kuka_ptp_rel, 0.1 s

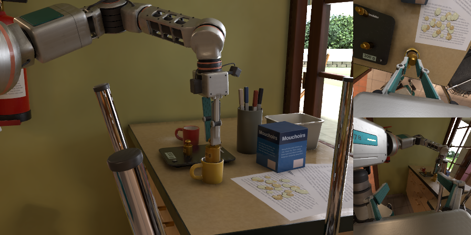R joints 44 24 -22 95 -90 107 -110, 467 -66 272, -39 92 -7, 85 39 37, 144. L joints -48 120 37 83 -99 90 36, 557 574 131, 4 5 -100, 77 -64 0, 26. Torso joints 308. Camera 970 -325 421, -49 84 -23, 86 50 0

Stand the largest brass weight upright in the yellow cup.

R: PTP_REL {A1 -0.02, A2 0.01, A3 0.02, A4 0.07, A5 0.01, A6 -0.02, A7 0.04}
L: PTP_REL {A1 -1.04, A2 -0.09, A3 -0.03, A4 0.11, A5 0.22, A6 -1.39, A7 0.71}
L: GRIP(14.8)
